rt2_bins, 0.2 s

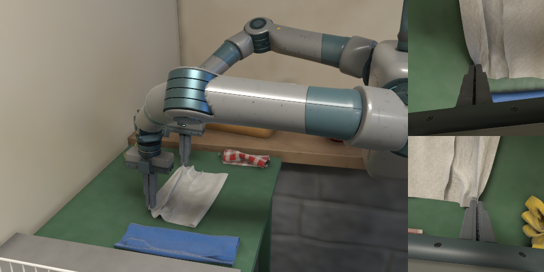R 697 -164 37, 8 0 -100, 100 0 8, 2. L 711 107 36, 8 0 -100, -100 0 -8, 2. Base. Camera 241 1066 694, 27 -88 -39, -96 -28 -4

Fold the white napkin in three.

0 120 129 137 128 117 127 255 121 128 136 128 116 128 254 128 128 128
